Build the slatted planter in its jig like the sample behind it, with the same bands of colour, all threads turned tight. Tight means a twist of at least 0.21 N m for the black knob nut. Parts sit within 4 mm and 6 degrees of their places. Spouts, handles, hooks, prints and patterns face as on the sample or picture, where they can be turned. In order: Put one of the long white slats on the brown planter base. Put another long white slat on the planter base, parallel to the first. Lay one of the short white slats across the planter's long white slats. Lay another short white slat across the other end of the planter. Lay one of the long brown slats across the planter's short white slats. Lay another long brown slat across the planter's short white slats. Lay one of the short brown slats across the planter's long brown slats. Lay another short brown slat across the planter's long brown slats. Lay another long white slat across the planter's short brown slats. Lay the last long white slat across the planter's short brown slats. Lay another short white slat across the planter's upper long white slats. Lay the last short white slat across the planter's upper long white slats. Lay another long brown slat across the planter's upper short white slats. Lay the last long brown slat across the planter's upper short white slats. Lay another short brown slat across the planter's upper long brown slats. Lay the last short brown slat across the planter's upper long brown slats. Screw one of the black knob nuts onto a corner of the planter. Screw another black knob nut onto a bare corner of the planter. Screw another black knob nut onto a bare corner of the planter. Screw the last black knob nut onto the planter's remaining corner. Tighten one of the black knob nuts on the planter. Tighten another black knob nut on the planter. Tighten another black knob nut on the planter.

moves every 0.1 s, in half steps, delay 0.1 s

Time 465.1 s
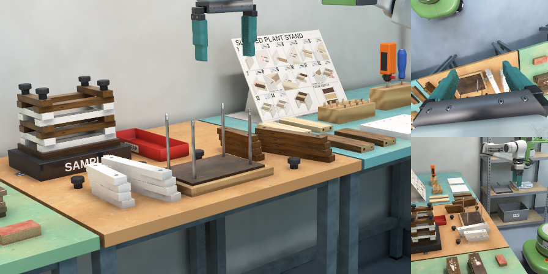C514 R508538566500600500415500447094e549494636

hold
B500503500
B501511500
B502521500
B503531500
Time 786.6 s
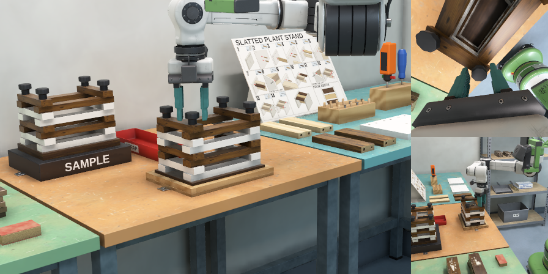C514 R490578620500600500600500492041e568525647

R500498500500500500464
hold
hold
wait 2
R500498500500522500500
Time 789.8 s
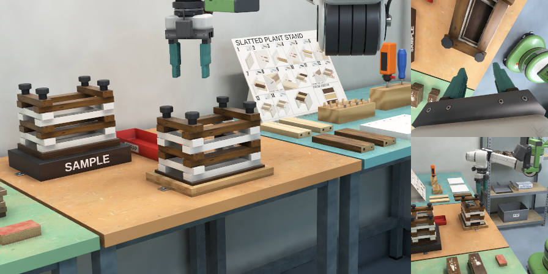C514 R490554620500600500596500472056e567507646

hold
hold
hold
hold
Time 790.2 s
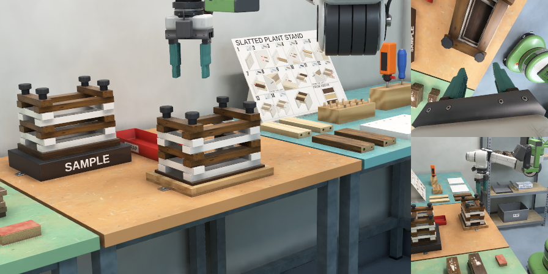C514 R490554620500600500596500472056e567507646

hold
hold
hold
hold
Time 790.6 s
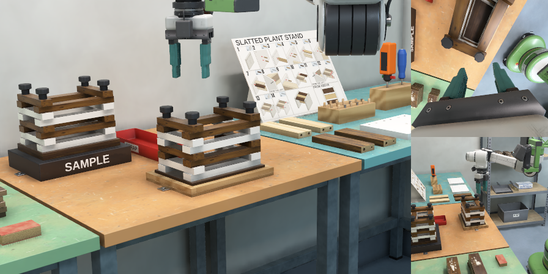C514 R490554620500600500596500472056e567507646

done
